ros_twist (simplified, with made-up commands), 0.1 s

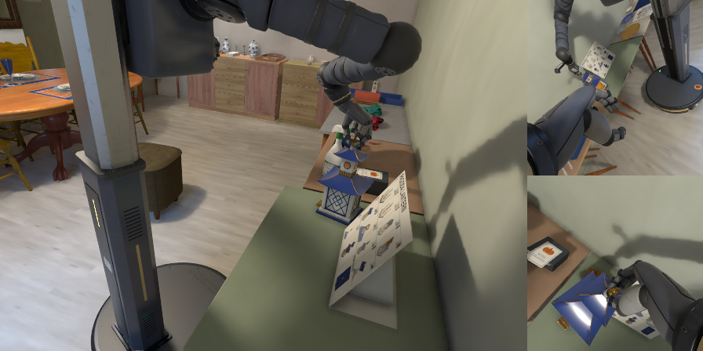R 495 -328 263, 1 0 -100, 45 -89 0, 9, tips 16 35 123, 23 61 125, 6 57 124, -10 43 55, -22 42 51. L 396 295 402, 2 -1 -100, 27 96 0, 36, tips 15 -21 124, 24 -72 125, 6 -72 125, -10 -40 66, -22 -39 59. Base. Camera -371 -740 607, 66 59 -47, 69 -72 6

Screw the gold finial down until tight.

right_twist: {linear: {x: 0.005, y: 0.005, z: -0.003}, angular: {x: 0.01, y: 0.00, z: -0.80}}
right_gripper: {position: 0.000}
right_thumb: {thumb_x: 0.000, thumb_y: 0.000, thumb_z: 0.000}
right_index: {index_x: 0.000, index_y: 0.000, index_z: 0.000}
right_middle: {middle_x: 0.000, middle_y: 0.000, middle_z: 0.000}
right_ring: {ring_x: 0.000, ring_y: 0.000, ring_z: 0.000}
right_little: {little_x: 0.000, little_y: 0.000, little_z: 0.000}
left_twist: {linear: {x: 0.000, y: 0.000, z: 0.000}, angular: {x: 0.00, y: 0.00, z: 0.00}}
left_gripper: {position: 0.036}
left_thumb: {thumb_x: 0.000, thumb_y: 0.000, thumb_z: 0.000}
left_index: {index_x: 0.000, index_y: 0.000, index_z: 0.000}
left_middle: {middle_x: 0.000, middle_y: 0.000, middle_z: 0.000}
left_ring: {ring_x: 0.000, ring_y: 0.000, ring_z: 0.000}
left_little: {little_x: 0.000, little_y: 0.000, little_z: 0.000}
cmd_vel: {linear: {x: 0.000, y: 0.000}, angular: {z: 0.00}}
